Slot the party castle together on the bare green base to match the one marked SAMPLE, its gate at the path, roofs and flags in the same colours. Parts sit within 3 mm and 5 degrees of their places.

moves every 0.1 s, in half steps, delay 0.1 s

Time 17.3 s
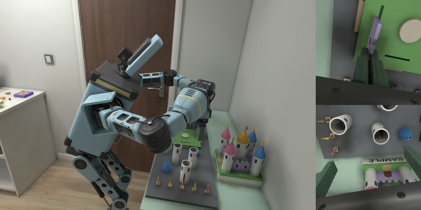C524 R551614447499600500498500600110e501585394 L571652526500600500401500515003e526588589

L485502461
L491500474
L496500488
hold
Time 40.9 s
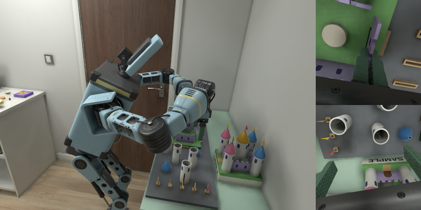C524 R551614447499600500498500600110e501585394 L555653537500600501516499599003e522589606

L502510500498500498500
L500510500
L500510500
L500510500
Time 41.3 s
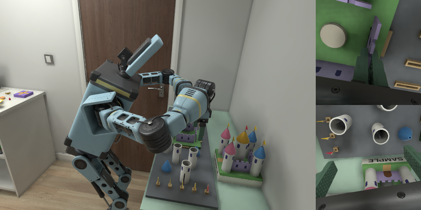C524 R551614447499600500498500600110e501585394 L555655537501600500516500599003e522591607

L500510500
L500510500
L500514500
L502500500
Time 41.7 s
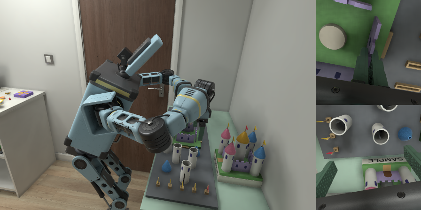C524 R550614447499600500498500600110e501585394 L555656537501600500516500599003e522591607

L502494500
hold
hold
hold
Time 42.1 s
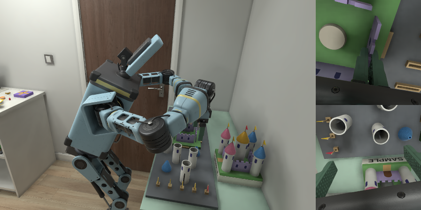C524 R551614447499600500498500600110e501585394 L555656537501600500516500599003e522591607

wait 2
L500498500
L500496500
L500494500
hold
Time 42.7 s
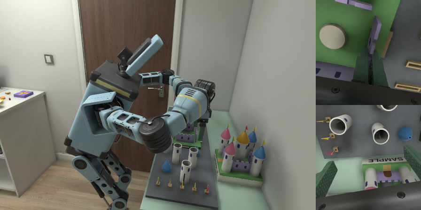C524 R551614447499600500498500600110e501585394 L555655537501600500516500599003e522591607

L498502500
L498508500
L500510500
L500510500
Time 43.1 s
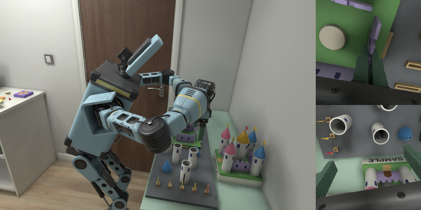C524 R551614447499600500498500600110e501585394 L555657537501600500516500599003e522592607

L500508500
hold
hold
R492504514500500500497e498490500 L500502500500500500516
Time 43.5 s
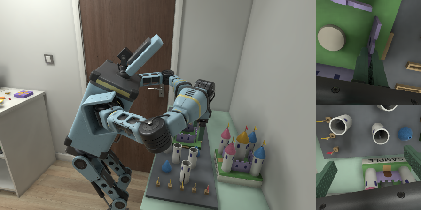C524 R551614447499600500498500600110e501585394 L555657537501600500516500599003e522592607

R479510529e498484500 L500498500
R466516547500500500492e504488504 L500484500
R454522560500500500483 L500464502
R447524572 L506440512
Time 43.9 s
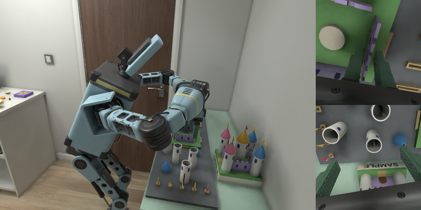C524 R544618457500600499498501600090e502583395 L555654537501600500516500599019e522590607

R445528578500500500492 L509428526500496500500
R443528578 L518432553500494500500
R443528576500498500494 L525442575500492502500
R452524568 L529448585500492502500
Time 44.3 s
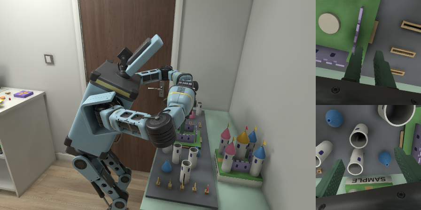C524 R531624474500600499498501600076e508584402 L559639548501600500512500599019e518584614

R458520559500500500496e525492535 L529448583500492500500e475476543
R464518547 L529448585500490500500e471476543
R471514537 L527448585500490500500
R479510527 L529448583500492500500
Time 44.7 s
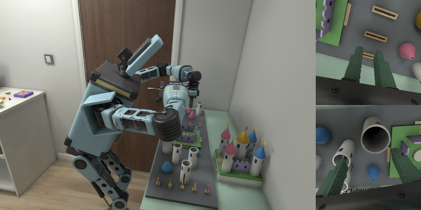C524 R524628483501600499498501600072e513582407 L564629565501600499506501600019e514580622

R487506520 L529450579500492500500
L526456571500492500500
R498502502500500500497 L522462563502492500500
R500500500500500500497 L516468553502494500500
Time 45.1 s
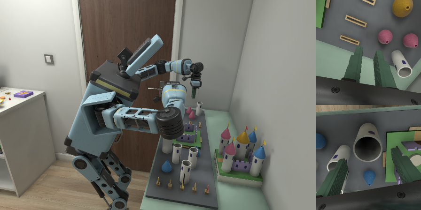C524 R521629487501600499498501600070e515582411 L570617583501600499499501600019e509577628

L515472543500496500500
L511480530
R500500500 L507488520502498500500
hold
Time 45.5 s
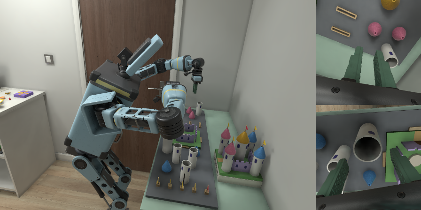C524 R521629487500600499498501600069e515582411 L573613591501600499497501600019e508576629

hold
L500500500
hold
hold
R500522500
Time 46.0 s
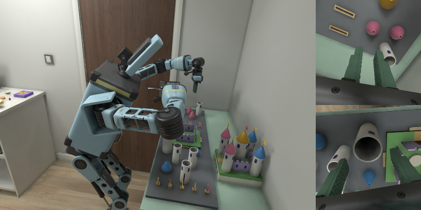C524 R521629487500600499498501600069e515582411 L573612591501600499497501600019e508576629

R500544498502498500496
R500554498
R500556498500500500496
R500544500
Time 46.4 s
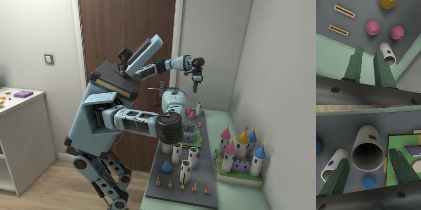C524 R521638487500600500497500600061e515587410 L573612591501600499497501600019e508576629

R500530500500500500496
R500514500
R500504500500500500496
hold
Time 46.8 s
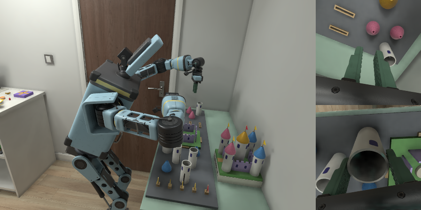C524 R521644487500600500497500600054e516591410 L573612591501600499497501600019e508576629

R500500500500500500496
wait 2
R500480500
R500456500e496470500
R508430508500504500500
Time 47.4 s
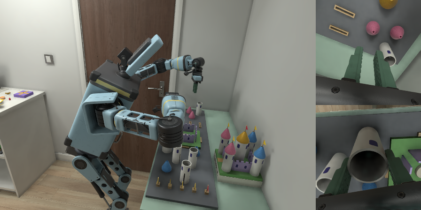C524 R521642487500600500497500600053e516590410 L573613591501600499497501600019e508576629

R517412521500508500500
R535414541500514500500
R550428560500522500500
R563452574500526500500
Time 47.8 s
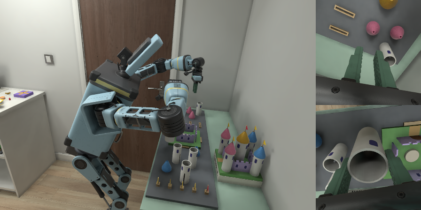C524 R527623493500600500506500600053e519578419 L573612591501600499497501600019e508576629

R571474582500530500500
R573494583500530500500e525484593
R571508580500530498500
R562530568502526498500
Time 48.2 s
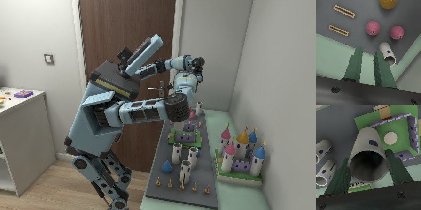C524 R540618509499600499525501597053e523575435 L573612591501600499497501600019e508576629

R546554550502518498500
R529562529500510498500
R514556514500506498500
R506544504
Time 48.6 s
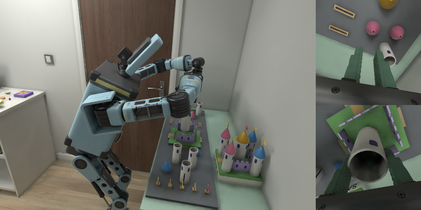C524 R551629521500600499539501592053e527581448 L573613591501600499497501600019e508576629

R502530500
R500514500
hold
hold
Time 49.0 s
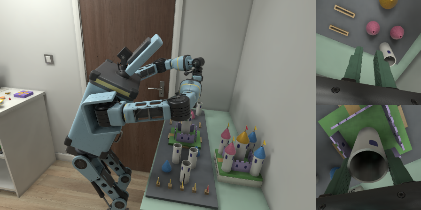C524 R551634521500600499540500592053e527583448 L573612591501600499497501600019e508575629

hold
R500504500
R502508498
R502510498
R502510498
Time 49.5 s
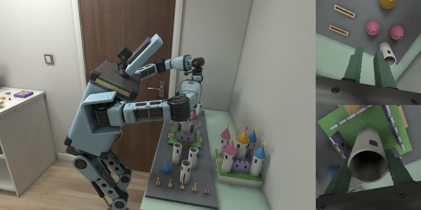C524 R551635521500600499540500592053e527584448 L573612591501600499497501600019e508575629

R500510500
R500510500
R500510500e500496500
R500512500
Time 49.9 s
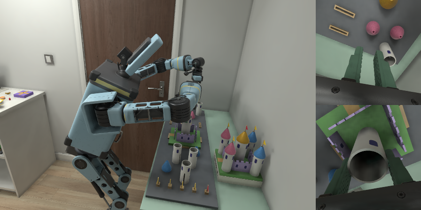C524 R552637521501600499540500592053e528585448 L573612591501600499497501600019e508575629

R500510500
R500510500
R500510500
hold
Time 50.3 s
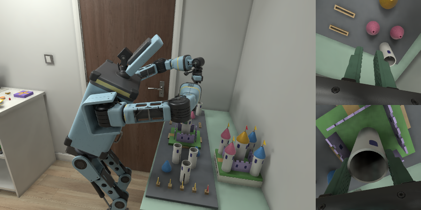C524 R552640521501600499540500592053e528585447 L573612591501600499497501600019e508576629

R500500500 L500500500
hold
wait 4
R500500500500500500517
hold
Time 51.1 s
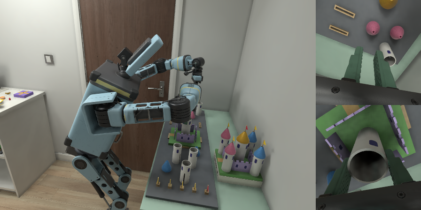C524 R552640521500600499540500592058e528585447 L573612591501600499497501600019e508576629

hold
hold
R500494500
R500478500
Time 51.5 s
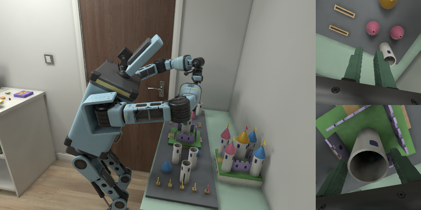C524 R552640521500600499540500592070e528585447 L573612591501600499497501600019e508576629

R498458496
R497438484500502500500
R493434460500506500497
R490464428500510500500
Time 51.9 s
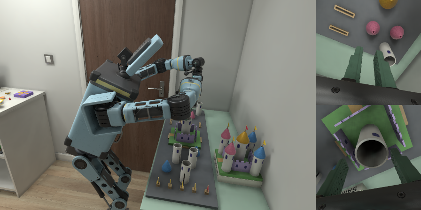C524 R551628516501600499542500591070e526580444 L573612591501600499497501600019e508576629

R487496404500514500497e479492409
R488510392500516500500
R488512394500518500500
R488514396498518502500
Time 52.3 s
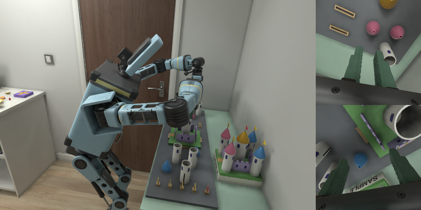C524 R548628497501600500551500586067e522579427 L573612591501600499497501600019e508576629

R488514396498516502497
R486514395500516500500
R486514393500516500500e441510414
R488512394498516500500
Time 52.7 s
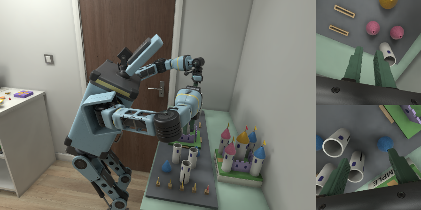C524 R545631474501600500562500579064e513583407 L573612591501600499497501600019e508576629

R488512394498516500497
R488514396500516500500
R487512400500516502500
R487510408498514502500
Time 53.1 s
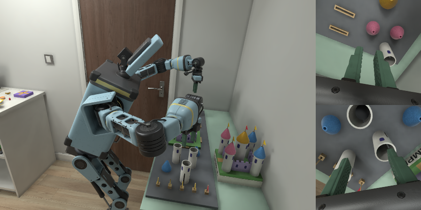C524 R542634447501600500572500570061e494588387 L573612591501600499497501600019e508576629

R491510422498512500500
R492508436500510500500e453506470
R494506450500508500497
R495504464498506500500
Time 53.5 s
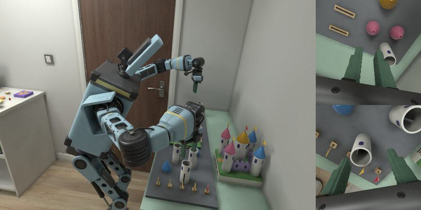C524 R540636433501600499577500564058e484590381 L573612591501600499497501600019e508576629

R497504476498504500500
hold
R500500498
hold
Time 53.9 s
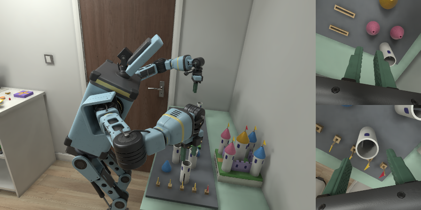C524 R540636430501600499578500562058e482591380 L573612591501600499497501600019e508576629

hold
R498520500
R498542500502498500496
R498556500
R498556500500498500496
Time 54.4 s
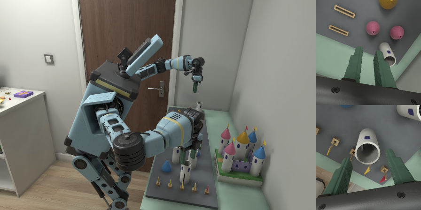C524 R540644430501600500578500563054e481593379 L573612591501600499497501600019e508576629

R498546500500500502496
R500530500500500500496
R500514500500500500496
R500504500500500500496
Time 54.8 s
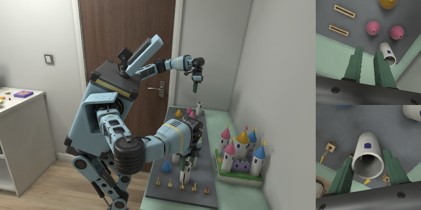C524 R539651430500600499577500563046e481596379 L573612591501600499497501600019e508576629

R500500500500500500496
hold
R500500500500500500496
hold
R500496500
R500480500
R500458500
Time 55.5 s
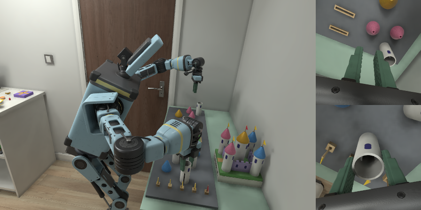C524 R539650430500600499577501563043e481595379 L573612591501600499497501600019e508576629

R498428506e500474500
R498406514e512464508
R499400534500498500500e527464517
R500408556e539462527
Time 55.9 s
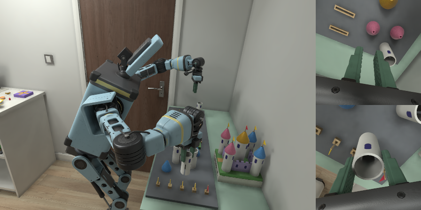C524 R539636431500600499578500563043e482591380 L573612591501600499497501600019e508576629

R499426580500496500500e553460538
R499446598500494500500e560460548
R498462608
R498474612502496502500
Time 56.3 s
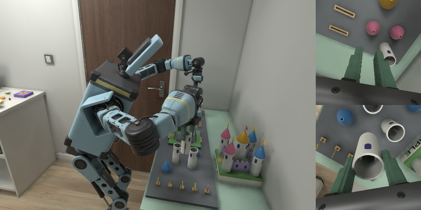C524 R539619450501600499575500566043e497580391 L573613591501600499497501600019e508576629

R498478614502494500500
R500480612500494500500
R500478614502494500500e555464586
R498480614502494500500e547462590
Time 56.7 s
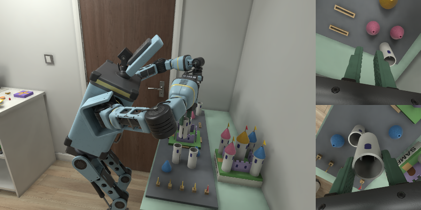C524 R539613475500600499573501568043e510573409 L573612591501600499497501600019e508576629

R496480614
R498480612500496498500
R500480612500494498500
R498480612502494500500
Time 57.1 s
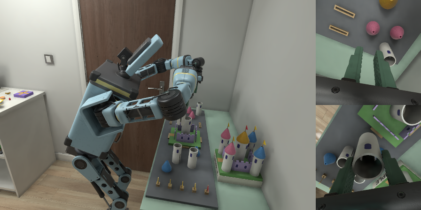C524 R538609498501600499571500571043e517568425 L573612591501600499497501600019e508576629

R498482614502494500500
R498488614500494500500e508484608
R498512608500496500500e505494602
R499538598502496498500
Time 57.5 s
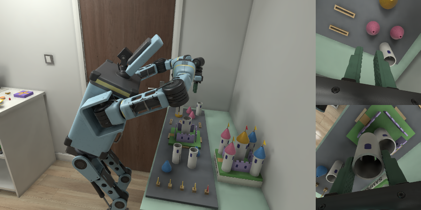C524 R538606526500600499567501574043e522564455 L573612591501600499497501600019e508576629

R500564570502496498500
R503578538
R503576516
R500564504
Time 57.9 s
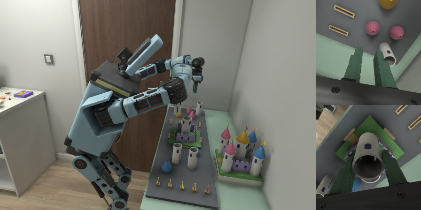C524 R538618539501600499566500575043e524570463 L573612591501600499497501600019e508576629

R498544500
R500528500e502506500
R500514500
R500504500
